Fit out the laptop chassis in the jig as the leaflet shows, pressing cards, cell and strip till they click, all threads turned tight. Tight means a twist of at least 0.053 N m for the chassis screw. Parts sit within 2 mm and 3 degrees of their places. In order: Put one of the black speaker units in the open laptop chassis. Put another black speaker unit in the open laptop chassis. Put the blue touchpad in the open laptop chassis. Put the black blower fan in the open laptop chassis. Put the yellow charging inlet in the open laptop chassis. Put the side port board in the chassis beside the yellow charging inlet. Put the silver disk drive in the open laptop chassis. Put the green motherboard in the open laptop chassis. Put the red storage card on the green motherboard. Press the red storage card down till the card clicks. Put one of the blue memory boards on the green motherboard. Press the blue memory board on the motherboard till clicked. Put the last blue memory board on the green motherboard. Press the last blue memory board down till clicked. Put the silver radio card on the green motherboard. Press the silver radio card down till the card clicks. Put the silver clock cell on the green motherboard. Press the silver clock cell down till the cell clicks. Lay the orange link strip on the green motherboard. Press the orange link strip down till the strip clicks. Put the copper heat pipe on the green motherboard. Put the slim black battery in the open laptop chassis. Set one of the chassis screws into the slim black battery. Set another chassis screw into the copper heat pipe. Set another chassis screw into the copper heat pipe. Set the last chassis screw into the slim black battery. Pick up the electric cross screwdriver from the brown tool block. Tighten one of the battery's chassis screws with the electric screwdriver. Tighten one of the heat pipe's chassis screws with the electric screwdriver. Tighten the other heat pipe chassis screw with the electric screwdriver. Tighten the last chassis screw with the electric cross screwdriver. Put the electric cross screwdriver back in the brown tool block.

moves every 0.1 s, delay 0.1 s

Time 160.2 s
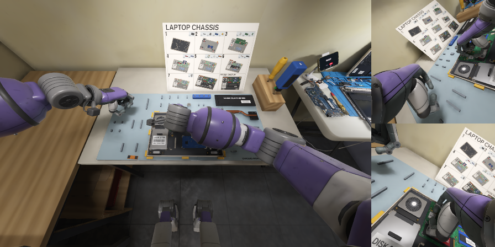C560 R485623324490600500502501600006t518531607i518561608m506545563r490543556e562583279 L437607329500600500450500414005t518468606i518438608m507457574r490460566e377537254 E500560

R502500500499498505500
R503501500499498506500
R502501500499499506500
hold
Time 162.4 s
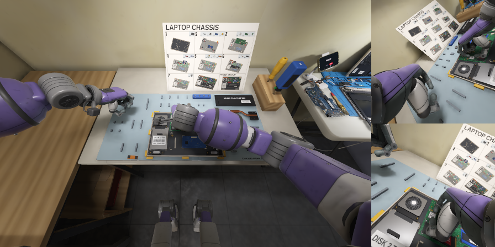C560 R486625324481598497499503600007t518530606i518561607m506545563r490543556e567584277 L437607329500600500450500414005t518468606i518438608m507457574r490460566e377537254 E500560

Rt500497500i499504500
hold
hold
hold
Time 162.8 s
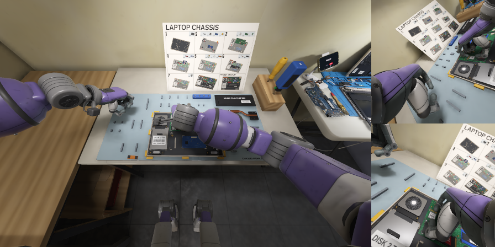C560 R486625324481598497499503600012t518527606i518565607m506545563r490543556e567584277 L437607329500600500450500414005t518468606i518438608m507457574r490460566e377537254 E500560

hold
R500498500i500500501
R500496500
R500496501t500501500m500499503r500499502
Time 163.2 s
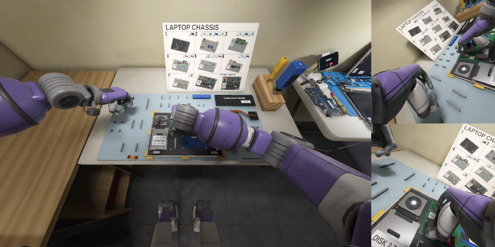C560 R486624324481598497499503600013t518527606i517565608m506545563r490543556e567584277 L436607329500600500450500414005t518468606i518438608m507457574r490460566e377537254 E500560

Rm500499506r500499505
Rm500500507r500499505
Rm500500506r500499505
R500500499500500499500t499503500i500497499m500500506r500498506
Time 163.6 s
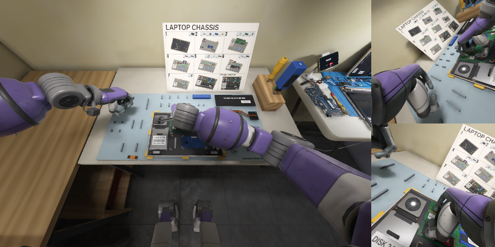C560 R486624324481598497499503600011t518528606i517565608m506544569r490542560e567583277 L436607329500600500450500414005t518468606i518438608m507457574r490460566e377537254 E500560

R499500499501500497500t500505500i501494500
R499499500501499494500t500505500
R499500500501499491500i501495500r500500501
R499500500502500489500i500496500
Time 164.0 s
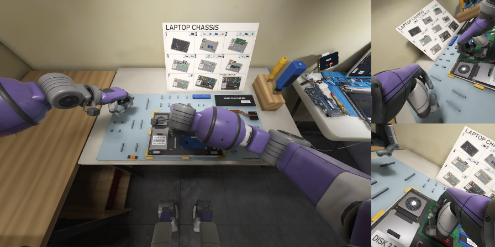C560 R486623324487599498499502600004t518533606i518560608m506544574r490540566e565583278 L436607329500600500450500414005t518468606i518438608m507457574r490460566e377537254 E500560

R498500500502500490500t500501500
R499500500501500493500t500502500
R500502500500500496500t500503500
R500503500t500501499i501497498
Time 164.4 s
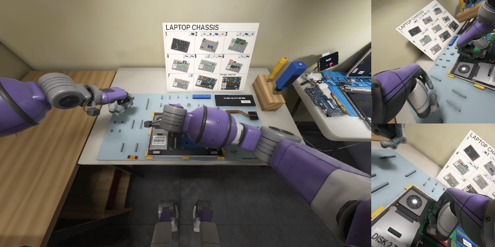C560 R486624324499600500499500600001t518535606i518557608m506544574r490540566e560582280 L437607329500600500450500414005t518468606i518438608m507457574r490460566e377537254 E500560

R500504500t500506497i501493496m500500498r500501498e500499502
R500505499t500499500i500499500m500500501r500501500
R500506500t500503498i500497499m500500499r500500499
R500507499t501506497i501496498m500500497r500500497
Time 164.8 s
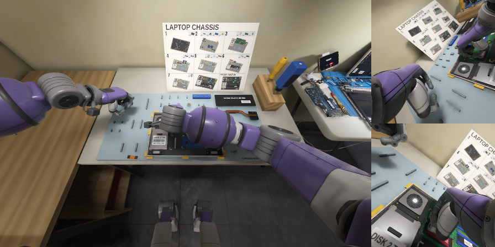C560 R486625324500600500499500600000t518538605i519553605m507543573r490541565e560582281 L437607329500600500450500414005t518468606i518438608m507457574r490460566e377537254 E500560

R500509499r500500497
R500510499t500504499i500498500m500500497r500500497
R500511498t500502500m500500497r500500497
R500512498i500499502m500500497
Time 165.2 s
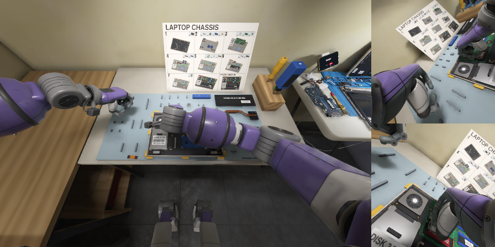C560 R485625325499600501499499600000t518540603i520552604m507544570r490541562e560582281 L436607329500600500450500414005t518468606i518438608m507457574r490460566e377537254 E500560

Rt500501501m500500497r500500497
Rm500500497r500501497
Rm500500497
Rm500500497r500501498
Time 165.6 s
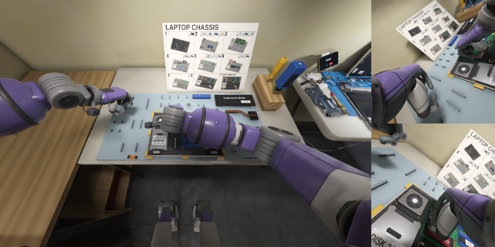C560 R485626325499600501499499600000t518540603i520552604m507544566r490541558e560582281 L436607329500600500450500414005t518468606i518438608m507457574r490460566e377537254 E500560

R500510497
R500501497t500498502i499503503m500500501r500500501
R501492500t499492503i498510504m500500506r500499505
R509483511t499489503i497514503
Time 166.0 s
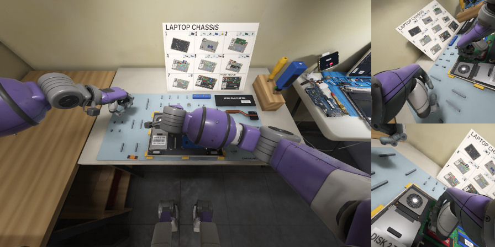C560 R486625324499600500499500600000t518539604i519553605m507544564r490542557e560582280 L436607329500600500450500414005t518468606i518438608m507457574r490460566e377537254 E500560

R518478524500500501500t499488503m500500506r500499506e515485510
R526484534500501503500m499500506r500499505e522484508
R529492539500501504500t500497500i500502500e523486505
R528497539500501504500r500500502e520489503
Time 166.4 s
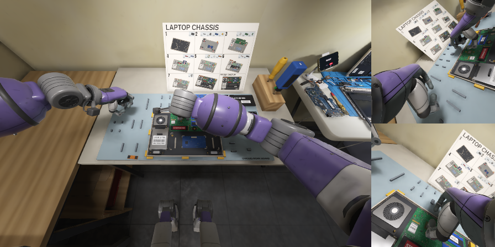C560 R494618335497600500500500600013t517527607i517566608m506543573r490540565e565578283 L437607329500600500450500414005t518468606i518438608m507457574r490460566e377537254 E500560

R527500537500501504500e516490502
R521506528
R514510517
R506509508
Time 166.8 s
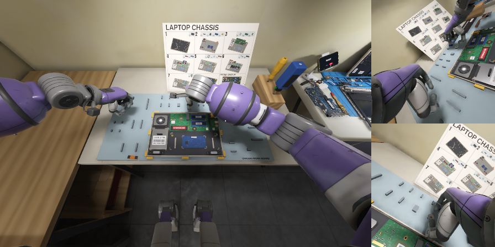C560 R503619348493600499501501600013t517527606i518567608m506543574r490540566e571574284 L437607329500600500450500414005t518468606i518438608m507457574r490460566e377537254 E500560

R502505503
hold
hold
hold
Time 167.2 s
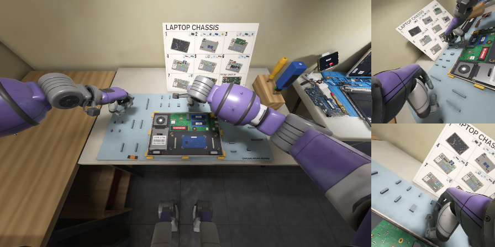C560 R504621350493600500501500600013t517527606i518567608m506543574r490540566e572574284 L437607329500600500450500414005t518468606i518438608m507457574r490460566e377537254 E500560

R499505500
R499511501501500501500
R499512501
R500509500
R500505500
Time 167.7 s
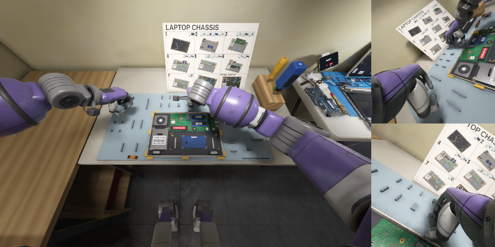C560 R504625350492600500501500600013t517527606i518567608m506543574r490540566e571576283 L437607329500600500450500414005t518468606i518438608m507457574r490460566e377537254 E500560

hold
hold
hold
Rt500505500i500495500
hold
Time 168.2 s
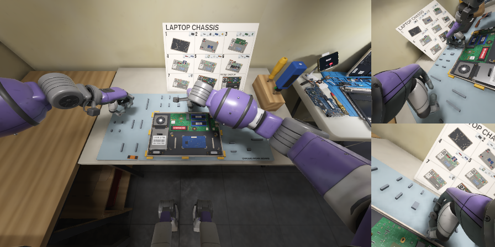C560 R504626350492600501501500600013t517527606i518567608m506543574r490540566e571576283 L436607329500600500450500414005t518468606i518438608m507457574r490460566e377537254 E500560

Ri500495500
Ri501495500
Rt500498499i500499499
Rt501500499i501497498m500500499r500500499
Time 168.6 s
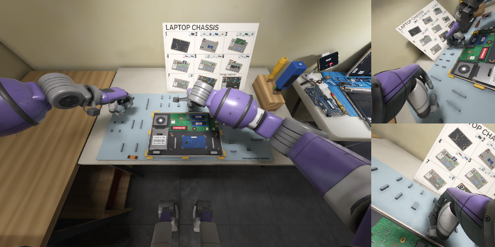C560 R504626350492600501501499600006t517531607i518562609m506543574r490540566e571576283 L436607329500600500450500414005t518468606i518438608m507457574r490460566e377537254 E500560

Rt501503498i501496497m501500497r500500497
Rt500502499i500497499
Rt500503499i500496499m500500497r500500497
Rt500503499m500500497r500500497
